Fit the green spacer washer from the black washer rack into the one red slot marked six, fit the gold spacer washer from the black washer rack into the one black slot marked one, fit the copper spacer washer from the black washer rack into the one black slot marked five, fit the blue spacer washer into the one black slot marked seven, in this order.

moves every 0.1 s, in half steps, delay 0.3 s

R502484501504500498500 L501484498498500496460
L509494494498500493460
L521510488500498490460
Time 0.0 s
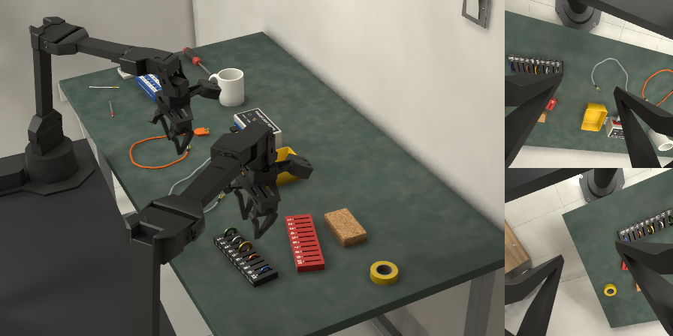C534 R484757579499600498463501593066 L440759658498600501463498593066

L540534480502494484488
L553556470506492479500
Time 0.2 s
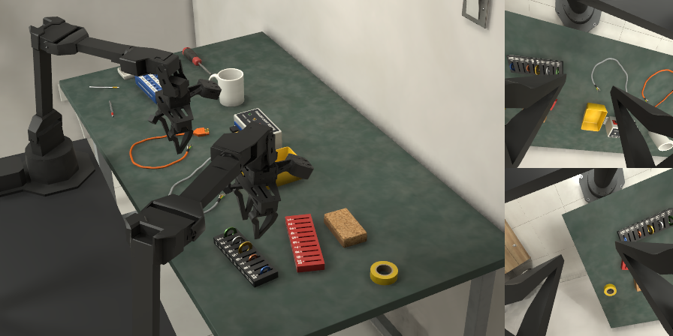C534 R484757579499600498463501593066 L440759658498600501463498593042

L568570463506492475500
L581576459507492470500
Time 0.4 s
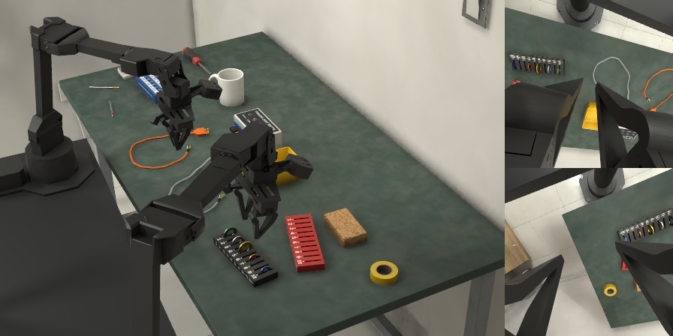C534 R484757579499600498463501593066 L442760657501600501462499593016

L587582458508492469500
L590582457508490469500
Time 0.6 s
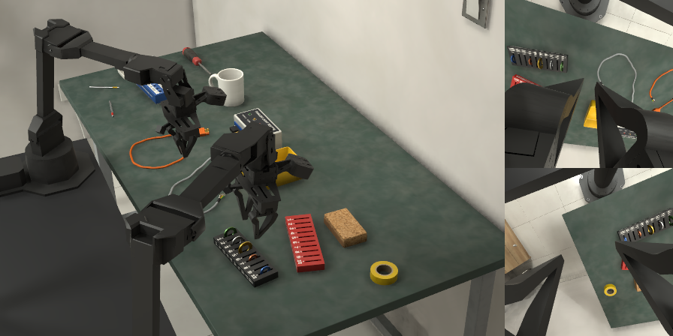C534 R484757579499600498463501593066 L446765655505600503460499591016

L589578455507492468500
L588576453507492468500
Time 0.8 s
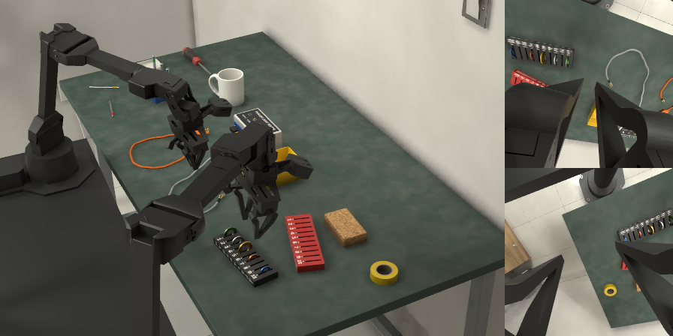C534 R484757579499600498463501593066 L452773652512599506457499590016

L573570460506494472500
L554564468
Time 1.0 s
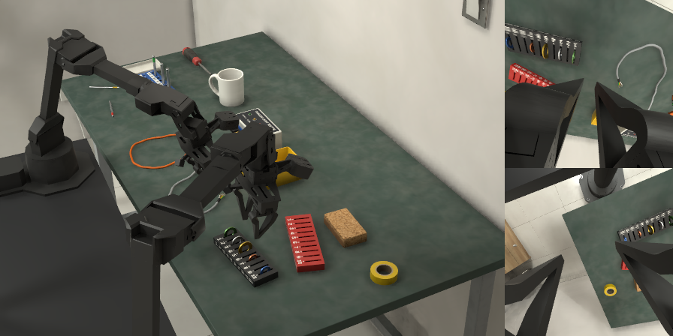C534 R484757579499600498463501593066 L458781650518598510454500589016

L533552480
L518538489500500493500
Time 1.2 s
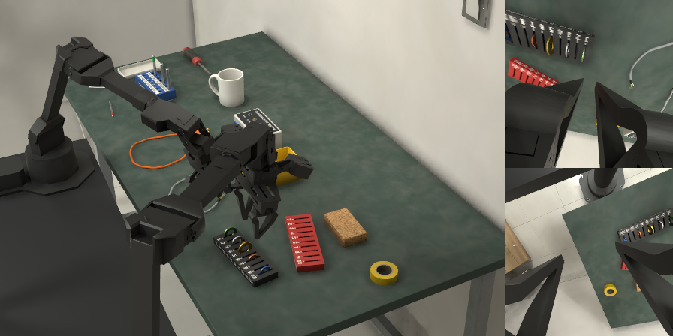C534 R484757579499600498463501593066 L465788647525596513452501588016

L509522494
hold
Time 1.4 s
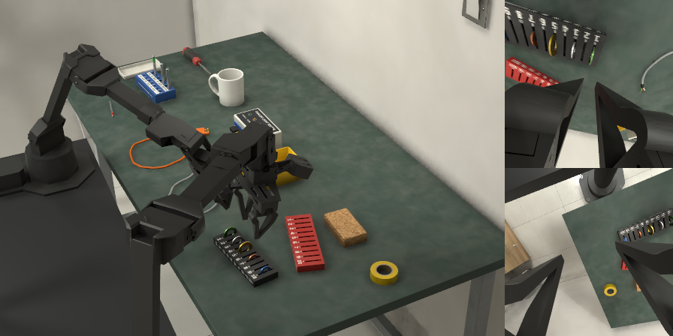C534 R484757579499600498463501593066 L468795645528595515451501587016

hold
hold
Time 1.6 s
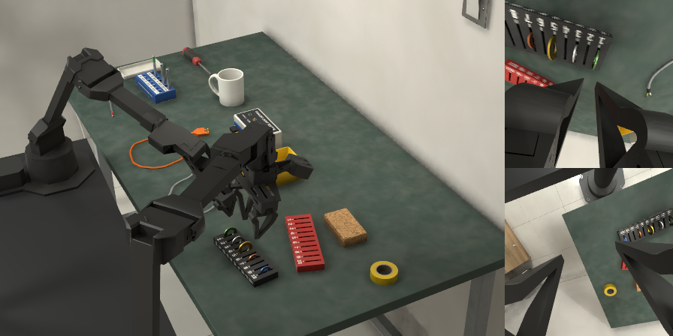C534 R484757579499600498463501593066 L469799645530594515451501587016

L504492495
L503500500
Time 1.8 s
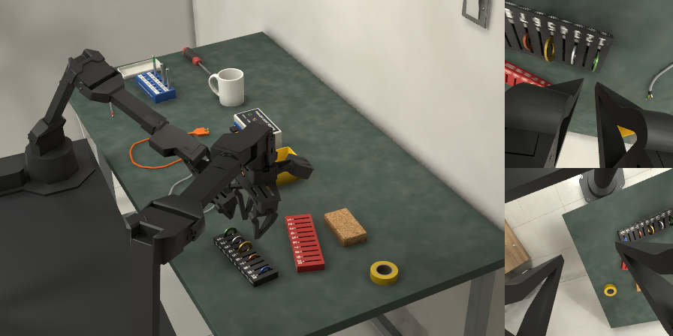C534 R484757579499600498463501593066 L469801645530594516451501587016

L504512505500500497500
L504526508
L503538510500500500500
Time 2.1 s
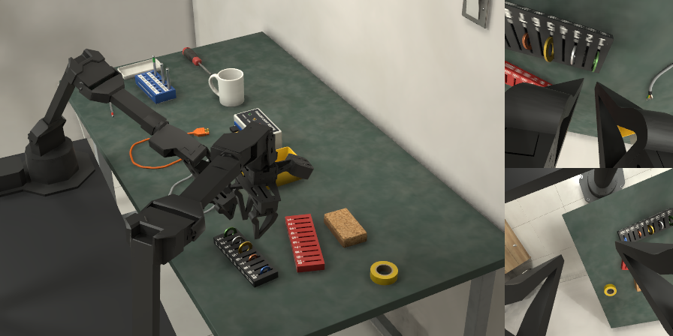C534 R484757579499600498463501593066 L469801645530594516451501587016

L504540508
L507534508
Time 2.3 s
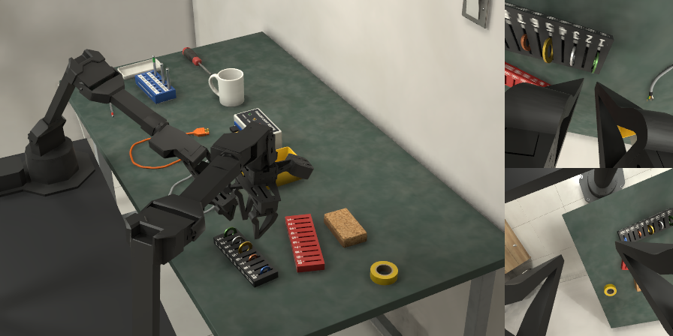C534 R484757579499600498463501593066 L469802645530594516451501587016

L506522505
L508512503
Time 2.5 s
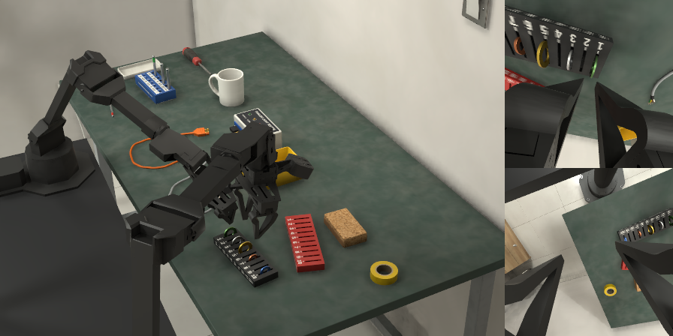C534 R484757579499600498463501593066 L469805646530594516451501587016

L508504503
hold
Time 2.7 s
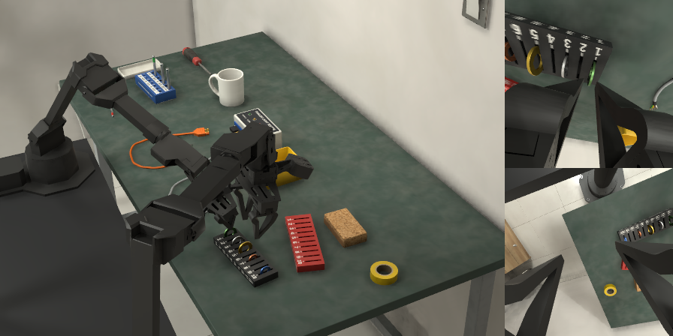C534 R484757579499600498463501593066 L469809646529594516452500588016

hold
L508490503500498497484
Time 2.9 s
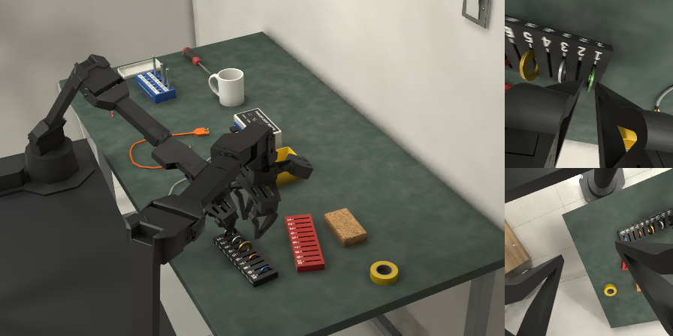C534 R484757579499600498463501593066 L469812646529594516452500588016

hold
hold
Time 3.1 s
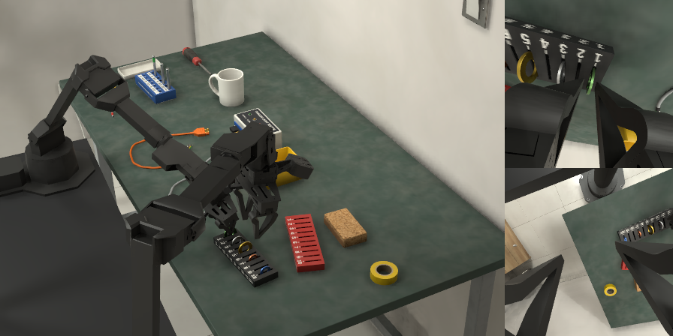C534 R484757579499600498463501593066 L469812646529594516452500588016

hold
L510484500498498496500
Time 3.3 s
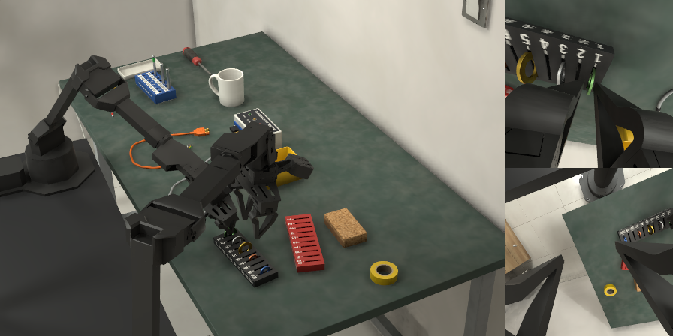C534 R484757579499600498463501593066 L469813646529594516452500588003

L514456498496498492500
L519428494493500490500
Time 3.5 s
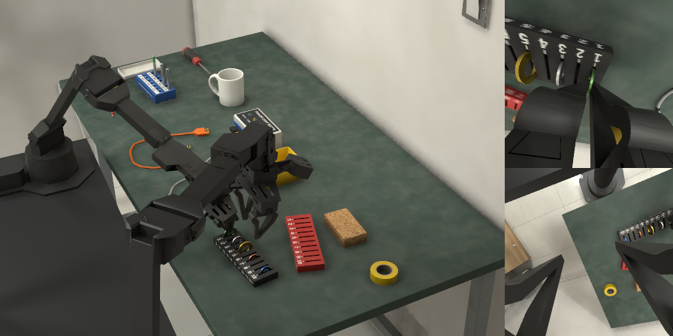C534 R484757579499600498463501593066 L469813646529594516452500587003

L520408493
L522398491494500488500
L536416492498504486500
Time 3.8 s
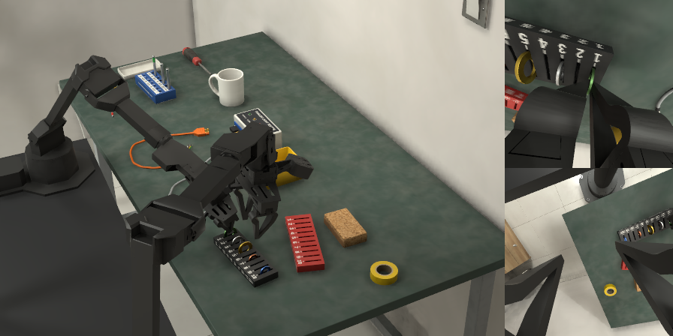C534 R484757579499600498463501593066 L469813646529594516451500587003

L552442491500508483500
L574456485505516474500
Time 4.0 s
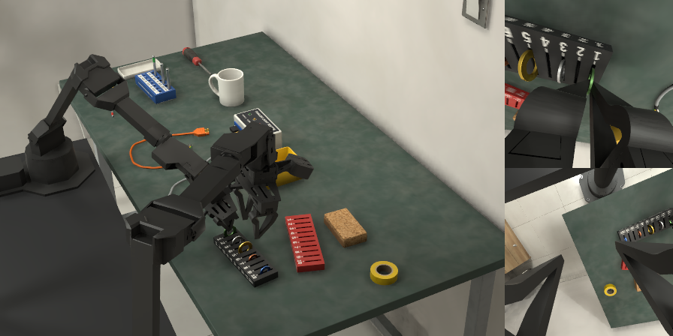C534 R484757579499600498463501593066 L469811646529594516452500587003

L590470483507520468500
L599478482509522464500
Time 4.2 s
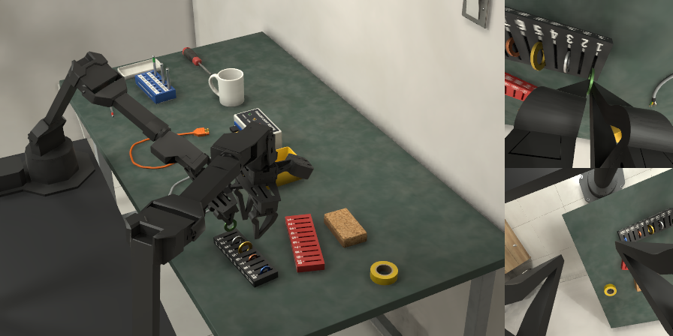C534 R484757579499600498463501593066 L469807646529594516451500587003

L604476478510524460500
L604472481509524459500
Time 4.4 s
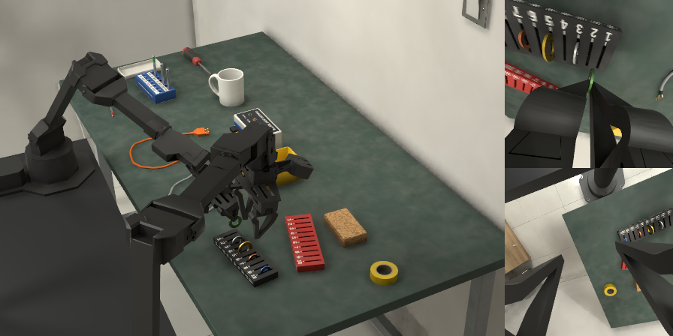C534 R484757579499600498463501593066 L473803645535592516455501589003

L604470481509524459500
L605468484509522459500
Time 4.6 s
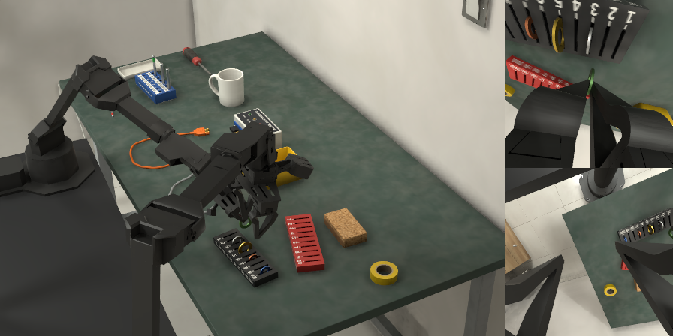C534 R484757579499600498463501593066 L480803644543589517460502592003

L605466487509522459500
L602466487509522459500
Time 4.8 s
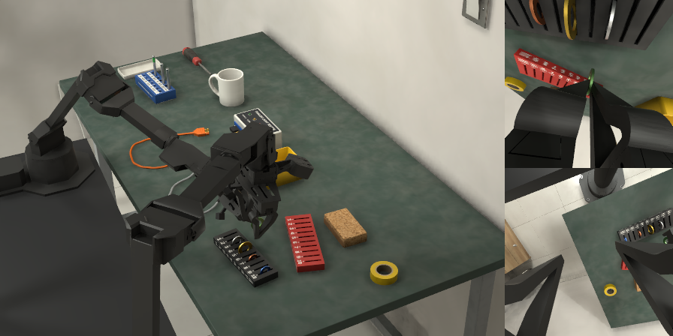C534 R484757579499600498463501593066 L487804643552584517467502594003

L601466486509524459500
L595472487508520463500
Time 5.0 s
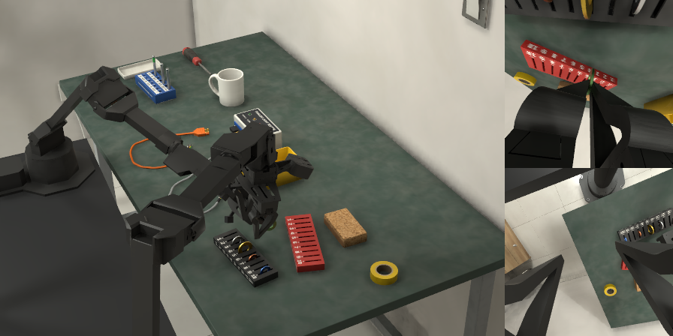C534 R484757579499600498463501593066 L494803641561578515473502596003

L586480485506518469500
L563484490
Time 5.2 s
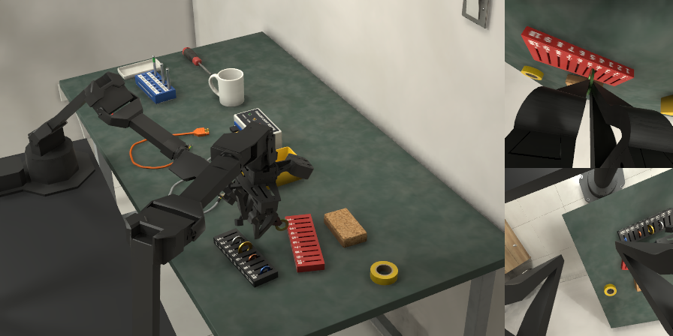C534 R484757579499600498463501593066 L501803640569572514480501598003

L542486494499506484500
L525480496
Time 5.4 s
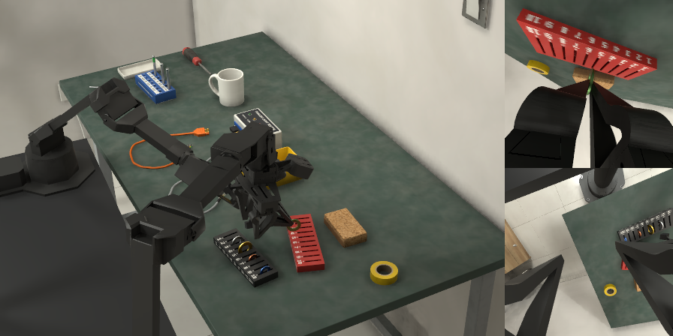C534 R484757579499600498463501593066 L508803639575565511486500599003

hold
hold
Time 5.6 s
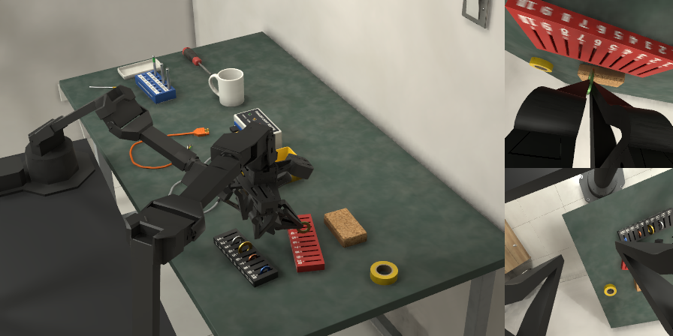C534 R484757579499600498463501593066 L513805638579561509490499599003

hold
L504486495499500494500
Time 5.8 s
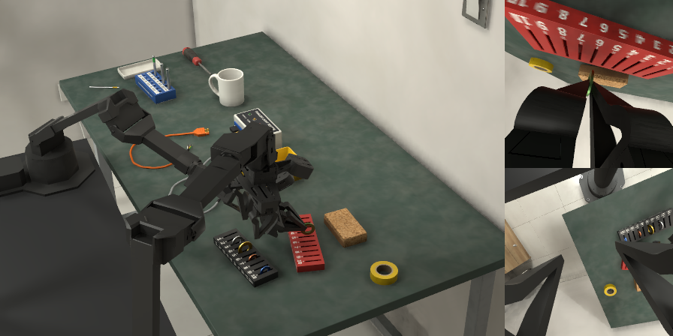C534 R484757579499600498463501593066 L514806638580559509491498600003

L496502492502502497500
L497502488
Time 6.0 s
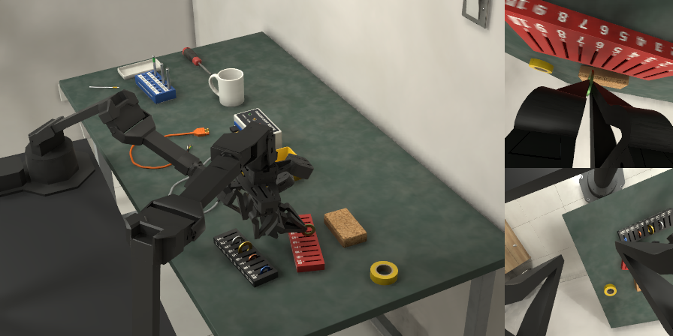C534 R484757579499600498463501593066 L515806638580559509491498600003

L499496484505502496500
L503486480
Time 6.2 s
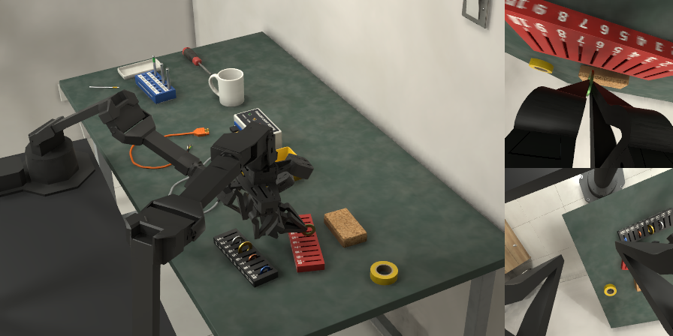C534 R484757579499600498463501593066 L515806638580559509491498600003

L508476479
L511472478
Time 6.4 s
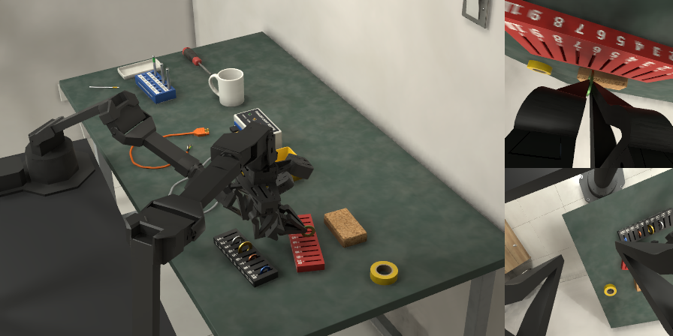C534 R484757579499600498463501593066 L514808639580559509491497600003

L513472480
L513474482495502494500
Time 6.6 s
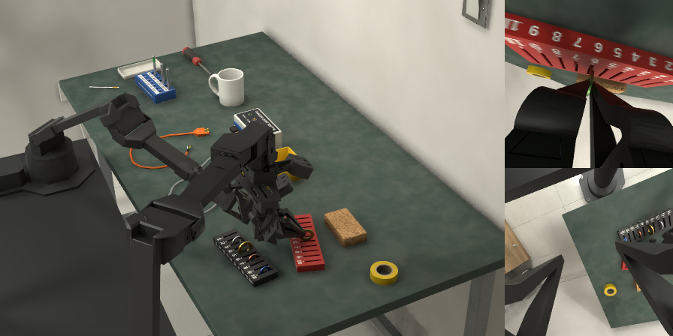C534 R484757579499600498463501593066 L514810638580559511491495599003

L514474488490502493500
L514466495489502492500
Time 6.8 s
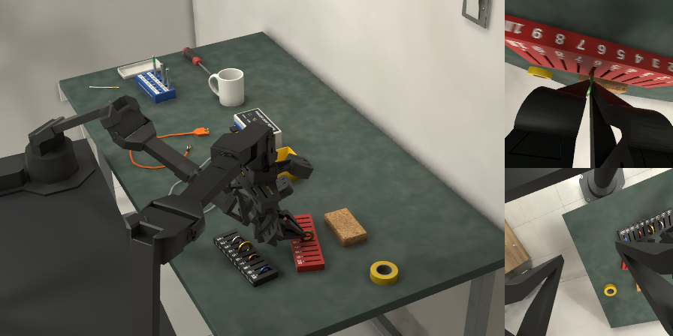C534 R484757579499600498463501593066 L514811638580559511491494599003

L514456505489500492500
L513454512492500491500
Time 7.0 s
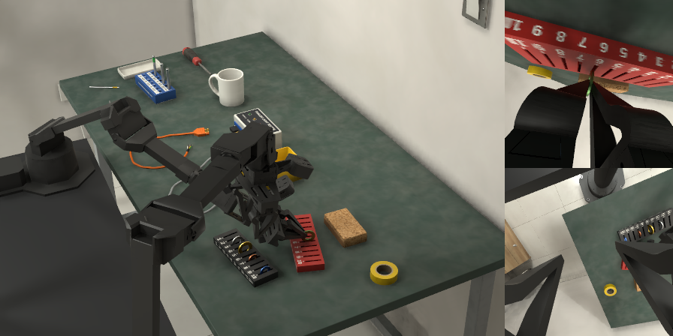C534 R484757579499600498463501593066 L515810637580559511490494599003

hold
L513454512495498494500
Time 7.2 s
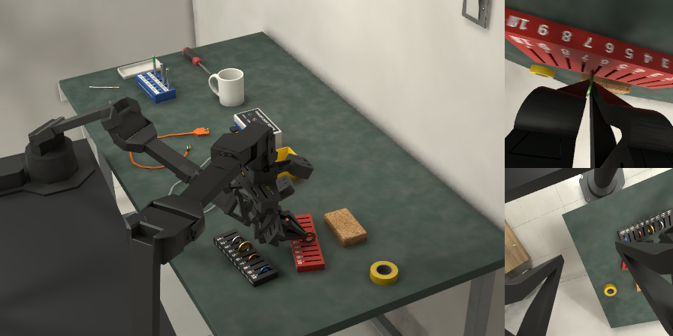C534 R484757579499600498463501593066 L515810637581558509491496600003

hold
L513454510
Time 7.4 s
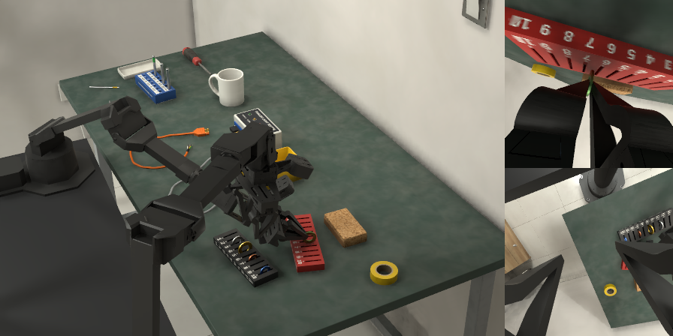C534 R484757579499600498463501593066 L515810636581558507492499600003

L513450510
L512432504496498492500
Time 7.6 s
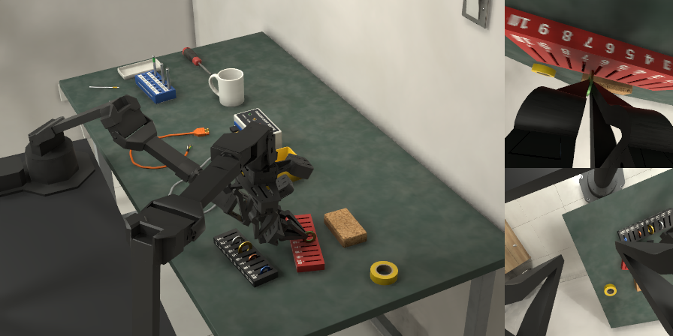C534 R484757579499600498463501593066 L515810637581558507492499600003

L512414501
L510410507
L508420513498498493500
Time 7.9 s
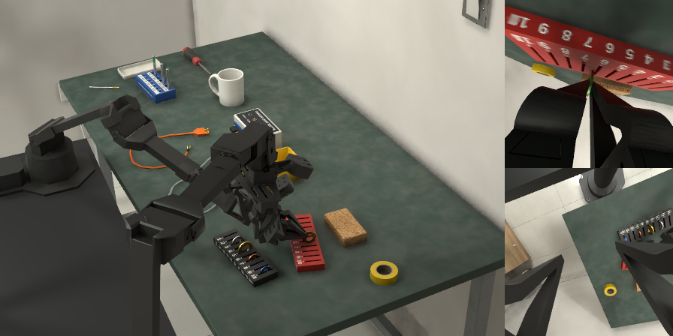C534 R484757579499600498463501593066 L515810637581558507492499600003

L502456511501500496500
L498492506506500499500
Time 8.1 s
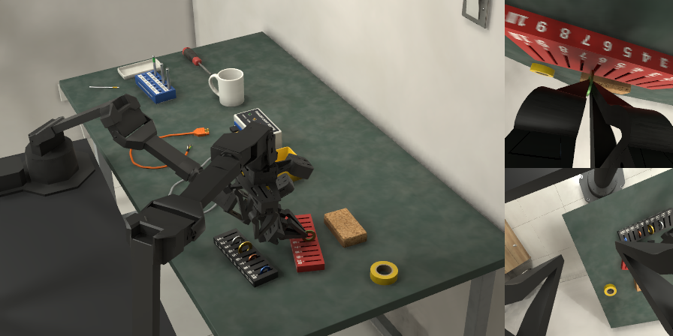C534 R484757579499600498463501593066 L515809637581558508491499600003

L504492495
L508486489504502495500
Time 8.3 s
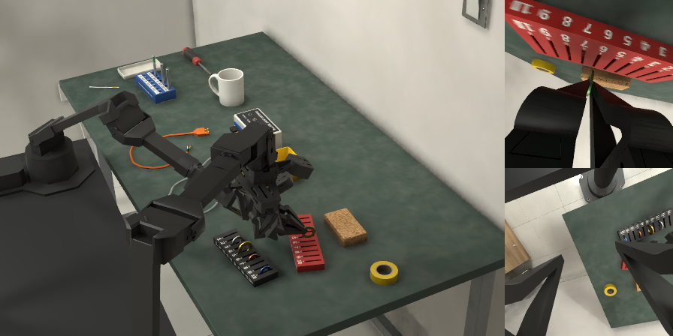C534 R484757579499600498463501593066 L514807638581558508491499600003

L509482482502502494500
L510474477
